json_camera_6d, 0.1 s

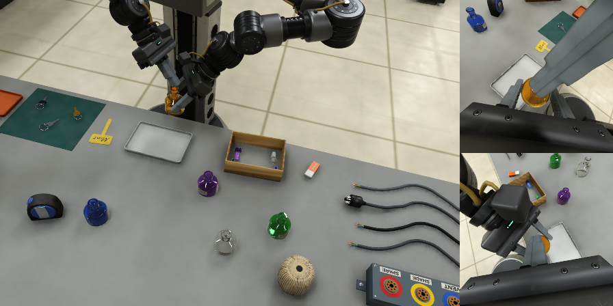R -147 -190 978, 45 77 47, -47 64 -61, 0. L -157 -145 1030, -71 58 41, -25 -74 62, 54. Camera 1613, 8 -66 -75
{"right": {"position": [-0.147, -0.190, 0.978], "rotation": [0.765, -0.055, -0.642, -0.465, 0.642, -0.610], "gripper": 0.000}, "left": {"position": [-0.157, -0.145, 1.030], "rotation": [-0.660, -0.340, -0.670, -0.248, -0.744, 0.621], "gripper": 0.054}}

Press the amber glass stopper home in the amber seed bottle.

{"right": {"position": [-0.148, -0.190, 0.978], "rotation": [0.766, -0.055, -0.641, -0.465, 0.640, -0.611], "gripper": 0.000}, "left": {"position": [-0.157, -0.145, 1.030], "rotation": [-0.660, -0.340, -0.670, -0.248, -0.744, 0.621], "gripper": 0.044}}
